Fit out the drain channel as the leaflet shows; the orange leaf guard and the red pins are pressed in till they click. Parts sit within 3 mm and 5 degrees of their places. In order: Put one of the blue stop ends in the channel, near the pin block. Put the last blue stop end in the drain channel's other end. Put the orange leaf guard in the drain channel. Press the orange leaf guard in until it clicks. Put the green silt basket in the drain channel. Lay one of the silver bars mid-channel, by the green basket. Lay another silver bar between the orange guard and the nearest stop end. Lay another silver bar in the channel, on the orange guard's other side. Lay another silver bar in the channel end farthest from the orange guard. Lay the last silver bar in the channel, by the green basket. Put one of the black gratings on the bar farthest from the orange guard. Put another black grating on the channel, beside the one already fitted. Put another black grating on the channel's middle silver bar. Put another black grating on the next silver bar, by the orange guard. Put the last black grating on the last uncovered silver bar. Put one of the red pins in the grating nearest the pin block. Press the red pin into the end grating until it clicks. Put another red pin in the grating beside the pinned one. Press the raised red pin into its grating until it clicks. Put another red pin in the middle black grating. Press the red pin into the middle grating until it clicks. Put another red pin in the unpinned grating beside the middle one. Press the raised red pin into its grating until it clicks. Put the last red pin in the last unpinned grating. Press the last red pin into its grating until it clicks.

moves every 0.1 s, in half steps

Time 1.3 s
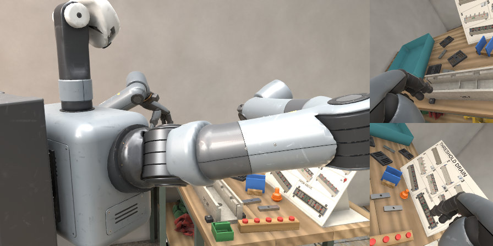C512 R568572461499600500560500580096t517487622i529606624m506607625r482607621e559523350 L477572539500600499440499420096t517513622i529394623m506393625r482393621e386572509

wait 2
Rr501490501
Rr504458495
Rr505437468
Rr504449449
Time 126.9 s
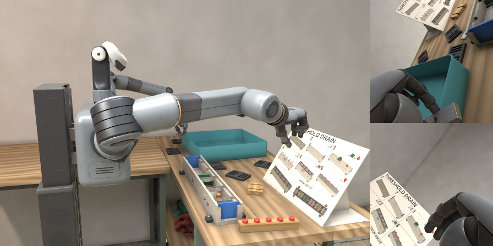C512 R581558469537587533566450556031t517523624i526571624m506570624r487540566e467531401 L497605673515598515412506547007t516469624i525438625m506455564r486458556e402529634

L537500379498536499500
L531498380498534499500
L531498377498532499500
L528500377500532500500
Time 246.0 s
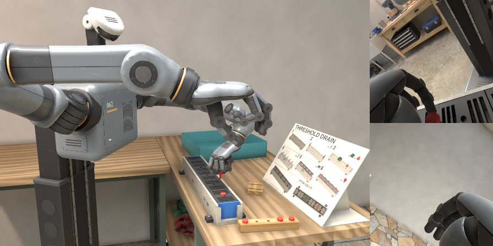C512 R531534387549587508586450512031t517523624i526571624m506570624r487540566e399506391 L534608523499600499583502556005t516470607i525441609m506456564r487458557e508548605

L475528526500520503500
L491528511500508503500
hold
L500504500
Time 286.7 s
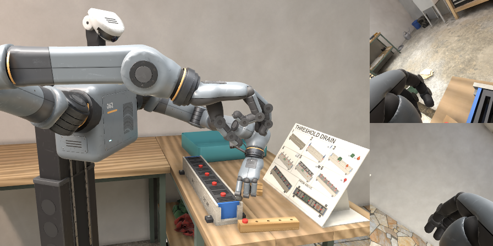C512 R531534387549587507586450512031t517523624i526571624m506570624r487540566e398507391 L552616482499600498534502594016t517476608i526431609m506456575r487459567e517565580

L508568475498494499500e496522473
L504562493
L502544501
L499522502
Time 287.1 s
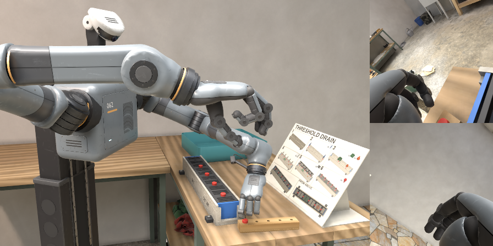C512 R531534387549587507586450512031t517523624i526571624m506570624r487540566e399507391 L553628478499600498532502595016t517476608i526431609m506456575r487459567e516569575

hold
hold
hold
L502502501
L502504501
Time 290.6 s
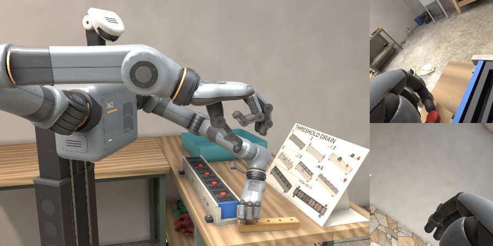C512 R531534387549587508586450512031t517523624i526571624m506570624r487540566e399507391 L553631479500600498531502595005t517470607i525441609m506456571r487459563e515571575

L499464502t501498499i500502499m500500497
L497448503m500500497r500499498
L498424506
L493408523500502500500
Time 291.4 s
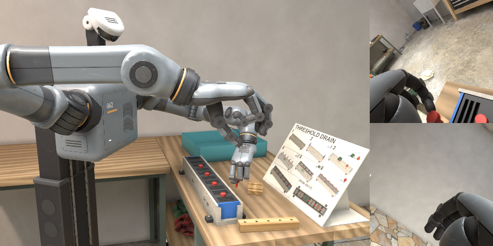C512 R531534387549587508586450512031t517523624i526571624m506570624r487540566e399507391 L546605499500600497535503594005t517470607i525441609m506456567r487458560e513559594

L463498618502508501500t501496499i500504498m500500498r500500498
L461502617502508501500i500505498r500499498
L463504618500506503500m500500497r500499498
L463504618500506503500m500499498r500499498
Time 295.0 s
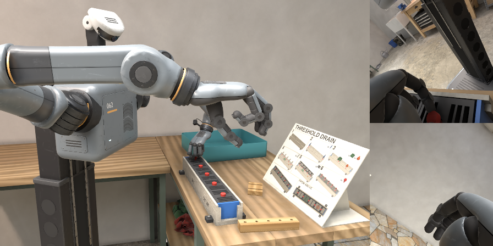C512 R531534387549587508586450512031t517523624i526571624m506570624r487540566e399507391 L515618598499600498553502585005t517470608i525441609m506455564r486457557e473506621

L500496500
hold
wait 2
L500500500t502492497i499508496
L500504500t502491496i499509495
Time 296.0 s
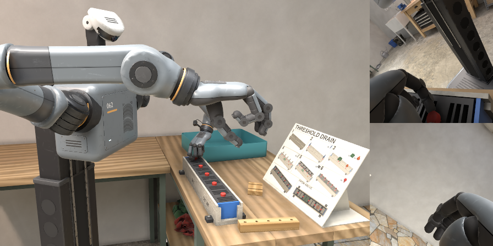C512 R531534387549587508586450512031t517523624i526571624m506570624r487540566e399507391 L515619598499600498553502585006t517470608i525442609m506455564r486457556e474507622

L500512500t502492498i500507497
L502514501t502492497i500508496
L500514503t502491497i499509495
L500512503
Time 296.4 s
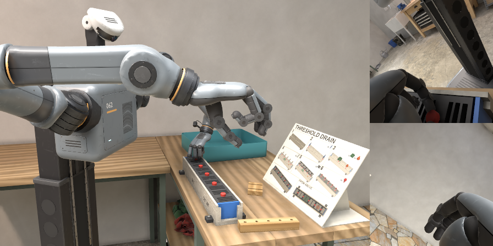C512 R531534387549587508586450512031t517523624i526571624m506570624r487540566e399507391 L515621598499600498553502585004t517469606i525442608m506455564r486457556e474508622

Li499509496
hold
hold
L500502500t501495499i499505498
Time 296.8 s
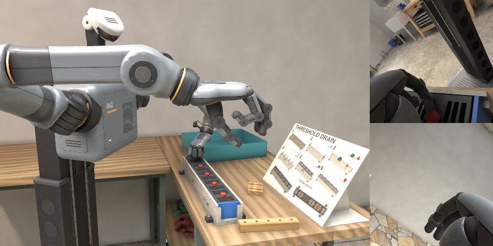C512 R531534387549587508586450512031t517523624i526571624m506570624r487540566e399507391 L515621598499600498553502585004t517469606i525442608m506455564r486457556e474509622

L499496502t500499500i500501500
L500496503t500501500i500499500
Lt500502499i500499499
L502498501t500503500i500499499
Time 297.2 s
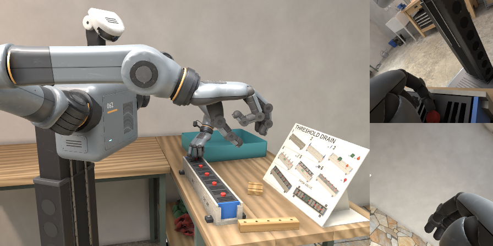C512 R531534387549587508586450512031t517523624i526571624m506570624r487540566e399507391 L515620599499600498553502585007t516471606i525440608m506455564r486457556e474508622

Lt500503500i500498499
Lt501507501i501491500m500501504r500501503
Lt501504501i501491501m500501507r500502506
Lm500502507r500502508
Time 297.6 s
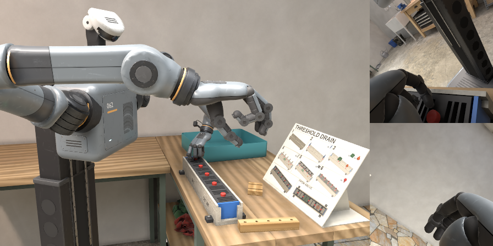C512 R531534387549587508586450512031t517523624i526571624m506570624r487540566e399507391 L515620599499600498553502585016t517477607i526432608m506456567r487459559e474508622

Lm500500506r500501506
Lm500500504r500500504
Lm500499503r500500503
L500498500
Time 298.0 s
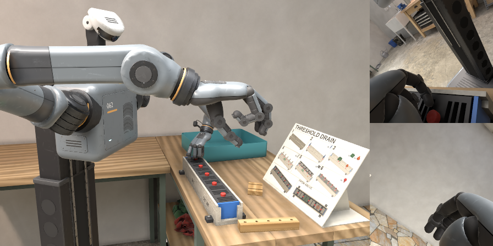C512 R531534387549587508586450512031t517523624i526571624m506570624r487540566e399507391 L515620599499600498553502585017t517477607i526430609m506456574r487460566e474508622

Lm500500501
L500500500
hold
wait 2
L500486500
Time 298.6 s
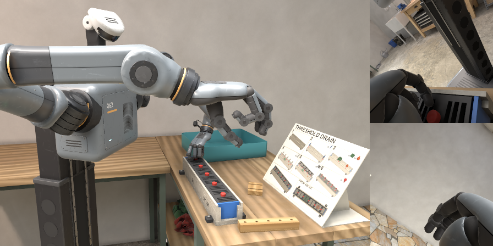C512 R531534387549587508586450512031t517523624i526571624m506570624r487540566e399507391 L515620599499600498553502585017t517477607i526430609m506456575r487460567e474508622

L500474500
L503474505
L508482509
L514490517501500498500
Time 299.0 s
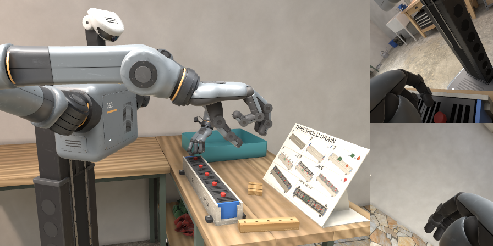C512 R531534387549587508586450512031t517523624i526571624m506570624r487540566e399507391 L516615600499600498553502585017t517477607i526430609m506456575r487460567e473505621

L517498520503500497500
L512506513
L508512506
L503516503
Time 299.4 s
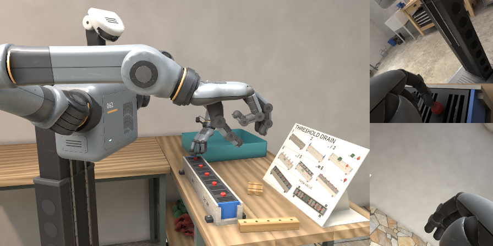C512 R531534387549587508586450512031t517523624i526571624m506570624r487540566e399507391 L519616603500600499553501585017t517477607i526430609m506456575r487460567e473507621

L502518501
L499518502
L499516502
L500520503
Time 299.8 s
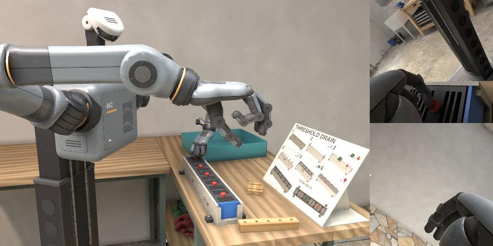C512 R531534387549587508586450512031t517523624i526571624m506570624r487540566e399507391 L518619603500600499553501585017t517477607i526431607m506456575r487460567e474509622

L500524503i500499502
L500524503i500499503
L502528504
L503528505i500497506
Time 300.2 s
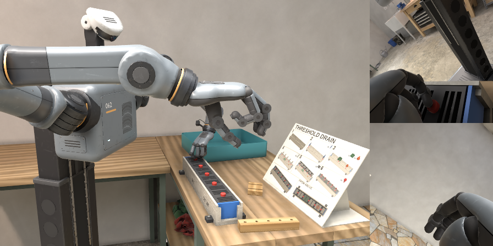C512 R530534386549587508586450512031t517523624i526571624m506570624r487540566e399507391 L518620602499600499553502585016t517477607i526433604m506456575r487460567e475511623

Li500496507
Li500495508
Li500494509
hold
L504518508i500493509
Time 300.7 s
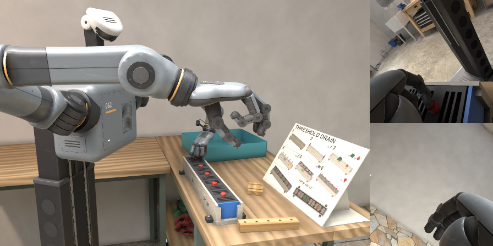C512 R530534386549587508586450512031t517523624i526571624m506570624r487540566e399507391 L518620602498600498553502585016t517477607i526433606m506456575r487460567e475511623

L502508507i501492509
L503502505i501492508
L502492504i501492507
L500474500
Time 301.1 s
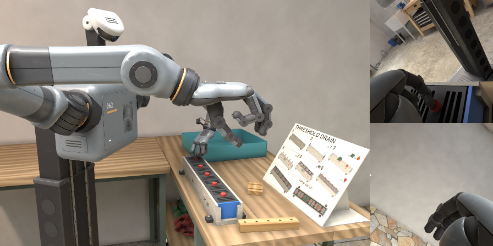C512 R531534387549587508586450512031t517523624i526571624m506570624r487540566e399507391 L519618603499600499553501585018t517477607i526429613m506456575r487460567e474509622

L504454495501496498500i500495502
L534434484498482499500i500503496
L566428469494468500500i500505494
L587440459493454502500i500505495
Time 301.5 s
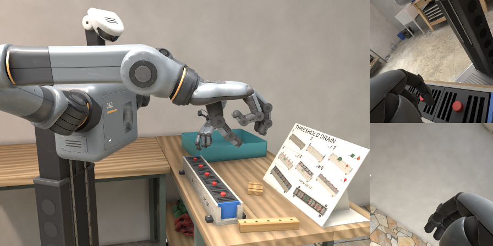C512 R531534387549587508586450512031t517523624i526571624m506570624r487540566e399507391 L526605599500600498541502591018t517477607i526428611m506456575r487460567e472503620

L598454450492446501500
L599458440492440501500
L592456429490438499500
L583452421490436497500
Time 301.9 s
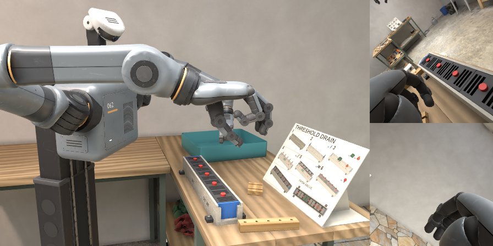C512 R531534387549587507586450512031t517523624i526571624m506570624r487540566e399507391 L547595586502600491499509600017t517477607i526430609m506456575r487460567e474507622

L575450414490434497500
L568450408490432497500
L558454407491434495500
L544460414494440495500e498476487
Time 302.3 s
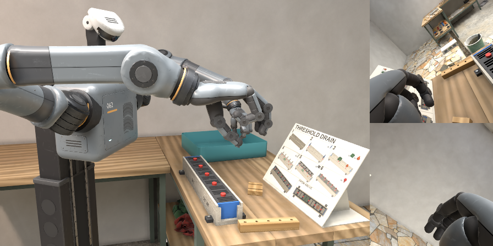C512 R531534387549587507586450512031t517523624i526571624m506570624r487540566e399507391 L563584567509599487451515586017t517477607i526430609m506456575r487460567e473504620

L532464425494448495500e502464476
L519472440492464494500e507446458
L509484455494478495500e511440447
L504496474497488497500e508462462
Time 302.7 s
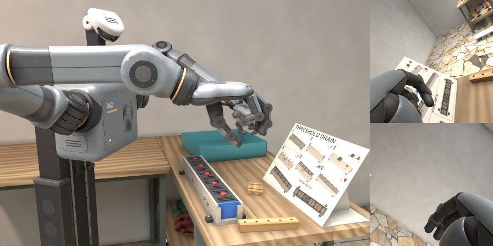C512 R531534387549587508586450512031t517523624i526571624m506570624r487540566e399507391 L568578554516598486429521568017t517477607i526430609m506456575r487460567e475494612

Le503488487
hold
L500500503
hold
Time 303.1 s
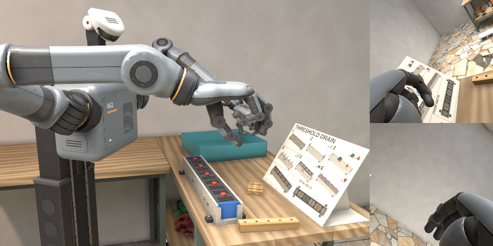C512 R531534387549587507586450512031t517523624i526571624m506570624r487540566e399507391 L569578553516598486428521566017t517477607i526430609m506456575r487460567e475492610

hold
hold
hold
hold
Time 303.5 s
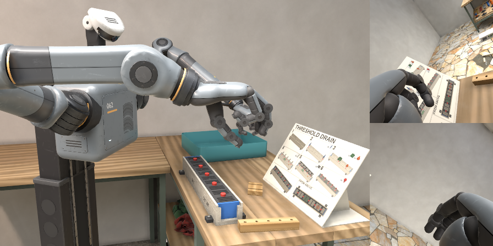C512 R531534387549587508586450512031t517523624i526571624m506570624r487540566e399507391 L569578553516598486428521566017t517477607i526430609m506456575r487460567e475492611

hold
hold
hold
hold
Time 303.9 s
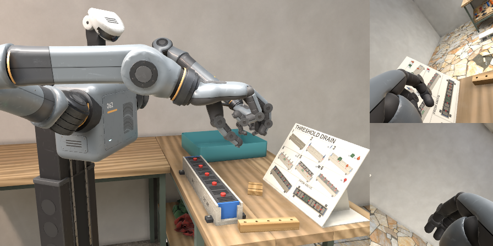C512 R531534387549587508586450512031t517523624i526571624m506570624r487540566e399507391 L569578553516598486428521566017t517477607i526430609m506456575r487460567e475492611

hold
hold
hold
hold
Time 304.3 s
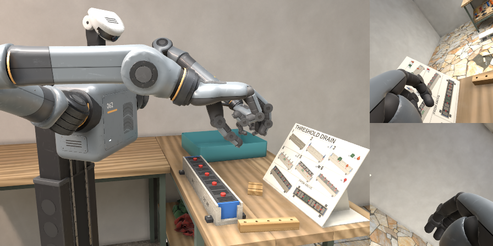C512 R531534387549587508586450512031t517523624i526571624m506570624r487540566e399507391 L569578553516598486428521566017t517477607i526430609m506456575r487460567e475492611

done
